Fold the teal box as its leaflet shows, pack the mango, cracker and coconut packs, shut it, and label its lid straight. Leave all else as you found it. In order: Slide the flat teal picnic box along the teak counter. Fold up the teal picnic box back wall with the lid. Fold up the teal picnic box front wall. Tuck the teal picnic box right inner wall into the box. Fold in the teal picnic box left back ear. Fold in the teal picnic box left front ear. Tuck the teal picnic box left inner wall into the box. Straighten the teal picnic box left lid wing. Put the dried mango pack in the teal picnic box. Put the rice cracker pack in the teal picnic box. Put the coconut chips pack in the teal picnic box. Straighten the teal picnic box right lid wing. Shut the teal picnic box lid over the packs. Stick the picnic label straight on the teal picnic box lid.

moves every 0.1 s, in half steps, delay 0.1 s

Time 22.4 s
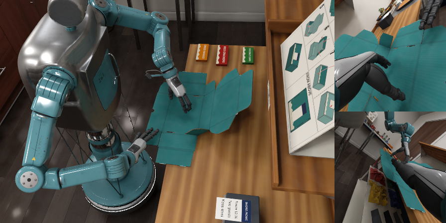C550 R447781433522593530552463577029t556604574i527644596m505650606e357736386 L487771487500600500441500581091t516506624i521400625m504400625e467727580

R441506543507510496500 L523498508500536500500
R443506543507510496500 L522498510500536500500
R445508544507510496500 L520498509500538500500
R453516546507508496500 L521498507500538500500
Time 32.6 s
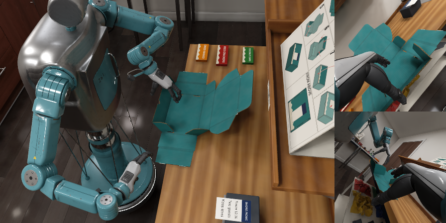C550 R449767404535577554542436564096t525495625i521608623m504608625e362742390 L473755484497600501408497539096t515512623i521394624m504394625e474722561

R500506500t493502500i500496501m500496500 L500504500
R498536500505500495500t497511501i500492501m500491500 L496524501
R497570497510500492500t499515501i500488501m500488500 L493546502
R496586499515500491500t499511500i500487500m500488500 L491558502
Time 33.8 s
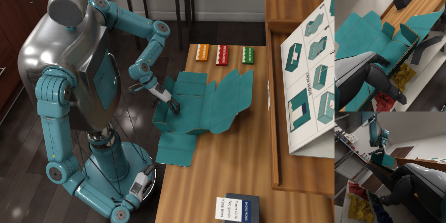C550 R454796413544562564535422552054t515513625i521581625m505583625e376755403 L470776485497600501408497540096t515512623i521394624m504394625e468731565

R519466532497502503500t500496500i500503501m500500501 L505508505503514505500m501500501
R516452525495500503500 L506508510504518509500
R516444525493496504500i500504500m499502500e479490486 L506506510506522510500
R519438523491494504500 L506506510508524510500m501497501
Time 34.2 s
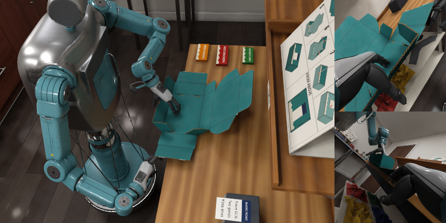C550 R459788421543565562537424553053t515513624i521581626m504581626e373756406 L471776486496600503414495550096t515512623i521394624m504395625e469729568

R521436524491494502500 L506506510508524510500m501497501
R525436523490496499500m500502500 L508506510507524512500
R529440524488496499500 L508506508507526512500m502496501
R531448523488494497500 L510506509510528511500
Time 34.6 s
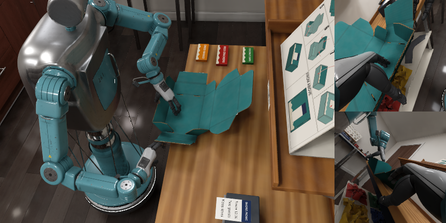C550 R464775426540571558536429561055t515512624i521582625m504581625e372753402 L473775488493599508424490564096t515512623i521394624m504396625e471725573

R534456521489494495500 L510506509512530511500m502495501
R534460519491494496500 L511506507512532511500m502494500e514470503
R534464521491494496500m500501499 L513508507512532511500
R535466524491496494500 L513508507512534511500m502493499
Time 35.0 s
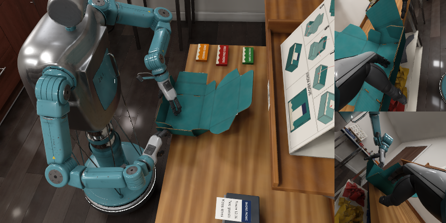C550 R471765431539574554531434568055t515512624i521582625m504582625e377752398 L475774490491598515440483578096t516512623i521394624m504396626e473720575

R537468526491496494500 L512508509512534511500t499500500m501492499
R536468528491496494500 L512506509514534510500m501492499
R538470528489496493500m500501501 L511506507514532510500m501492499
R540474535492496492500 L507508504510520509500m501492500
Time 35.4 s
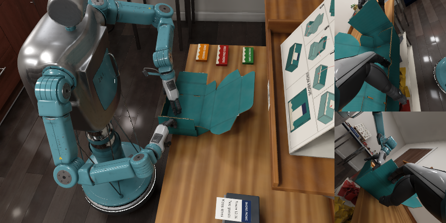C550 R478758437541576550526437574055t515512624i521582625m504582624e386751396 L478773492492597524461475589096t516512623i521394624m505395625e475715575

R543480542494498490500
R544490546494500490500 Lm501493500
R543502548492500490500m500499500 L497512503505502503500
R542518546488502491500 Lt498500500m500496500
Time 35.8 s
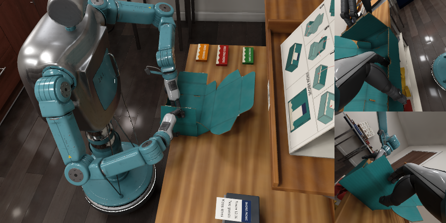C550 R488755446546575547520440577054t515512624i521579625m504583625e395752399 L479772492492596525467474591096t516512623i521394624m505391625e476713574

R537530541484506492500i500504500
R522526526489504495500i500504500 Lm500499500
Ri500503500 Lt499499500
R502506500498500500500i500502500 Lm500501500
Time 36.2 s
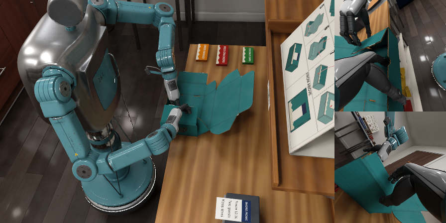C550 R494759452551576540519445581055t515512624i521582625m504582625e400753403 L479772492492597525467474591096t515512623i521394624m504390625e476713574

hold
R500504500 L497512505m501502501
R496504501i500501501 L492512506 B502500500
R487504501 L485512509m501503502 B506500500
R483504504i501500501 L479512509t501501500m501504502 B509500500
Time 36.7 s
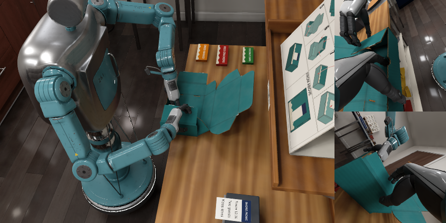C550 R494759452551576539518445582056t515512624i520583625m504582625e400753403 L479772492492597525467474591096t514512623i521394624m504390624e476713574

R483504504 L477512509m501505502 B510500500
R483504504i501499500 L479512509m501506502 B509500500
R489504503 L483512508 B506500500
R496504501i501499500 Lm500507502
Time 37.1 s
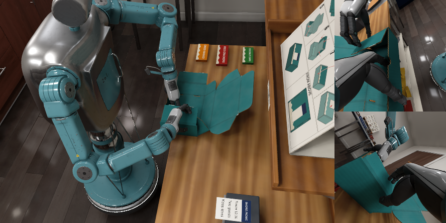C550 R494759452551576540518445582056t515512624i521583626m504582625e401754402 L479772491492597525467474591096t515513623i521394624m504390625e479714574

Ri500499500 Lt500498501
Ri500498500 Lm500507502
Lm501508502
Ri501497499 Lm501509502
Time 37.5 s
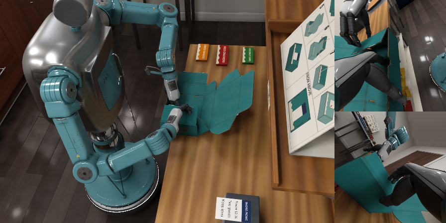C550 R494759452551576540519445582056t515512624i521583625m504582625e401754402 L479772491492597525467474591096t516512623i521394624m504392625e480714574

Lt499499500
Lm501510502
hold
Ri500497500 Lt499500500
hold
R500500500500500500500 L500500500500500500500
Ri500496501 Lt499500500
Lm500500501
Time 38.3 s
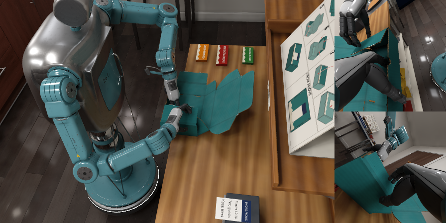C550 R494759452551576540519445581055t515512624i521582625m504582625e401754402 L479773491492597524467475591096t515512623i521394624m505398626e480714574

Lt499500499m499495499
Lm499493498
Lt500501499m499493498
Ri500498499 Lt500501500m500495499
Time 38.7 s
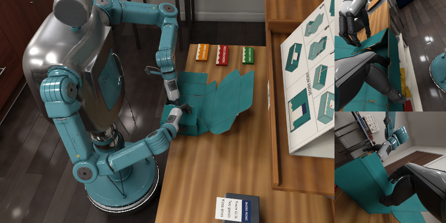C550 R494758453551576540519445581055t515512624i521581626m504582625e401754402 L479773491492597525467474591096t515511622i521394624m504395626e480714574

Lt500498501
Lt500497501
Lt500496501
L502500500t500492503i500501501m500501500
L502478500t500495502i500507501m500508500
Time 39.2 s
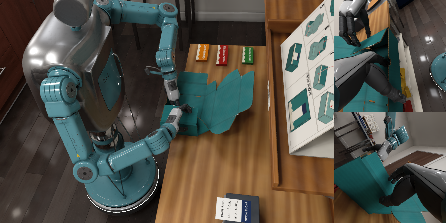C550 R494758452551576540519445581055t515512624i521582625m504582625e401754402 L479772491492597525467474591096t515510623i521394624m504392625e480714574

Ri501498500 L500450500i500512501m500513500
L502424499t499501500i500510500m500513500
L506410500500498500500i500506498m500512500
L528414497498492500500i500507499m500512500
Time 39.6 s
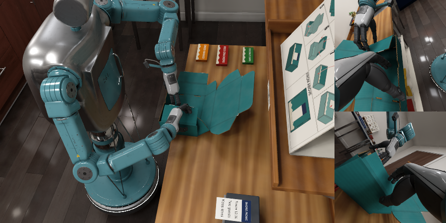C550 R494758452551576540519445581055t515512624i521582625m504582625e401754402 L479760491492597524467474591085t515507625i521408626m504406625e481710574

L551428495495486497500i500505500m500507500
Ri501498501 L574442492491478494500t500486502i500508501m500503500
L589450490492474492500t501500500i500501500m500501500e507470498
L594454489492472492500t500497499i500504500m500504500e506472493
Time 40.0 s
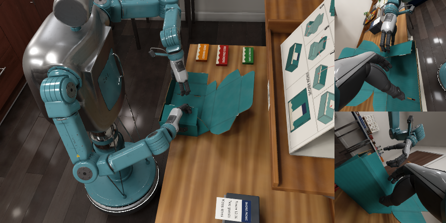C550 R494758452551576540519445581055t515512624i521582626m504582625e401754402 L492745490493598519455480587071t515501626i521415626m504414625e483702574

L594456487490472491500t500496498i500503499e505478489
L596456490488474491500t500492499i500503500e505480487
Ri500498500 L596456490490474491500t500490500
L596454490490472491500i500505500m500503500
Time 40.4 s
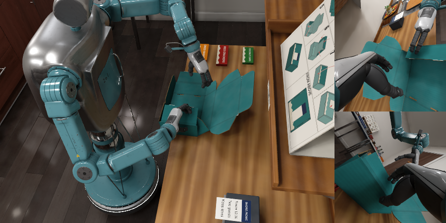C550 R494759452551576540519445581055t515512624i522581626m504582625e401754402 L512735487495599510437489577063t515496624i521418625m504418625e485696572

Ri500498499 L594456489490472491500t501479499i500515498m500508499
L594456489490472489500t500498500i500499500m500499500
L594456487490472489500t500500499i500495500m500497500
L594456487490474491500t499505500
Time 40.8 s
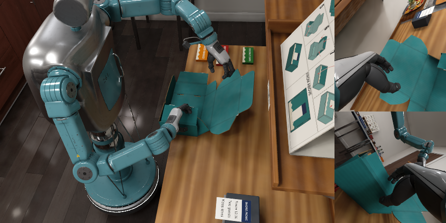C550 R494759452551576540519445581055t515512624i521581625m504582625e401754402 L533726485500600503422498563047t516484625i521424625m504421625e486692565

L592460489490474491500i500497500
L586484487492480492500e501482449
L578514485495488495500
Ri500498500 L566536486
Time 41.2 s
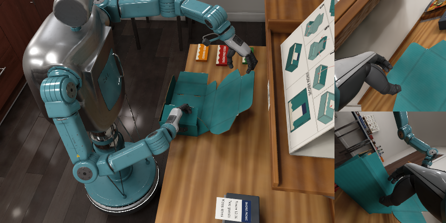C550 R494759452551576540519445581055t515512624i521582625m504582625e401754402 L552720482505600497413506549054t515488624i521418625m504418625e487688554

L551548486
L529552491
L507550496
L483536502499500496500
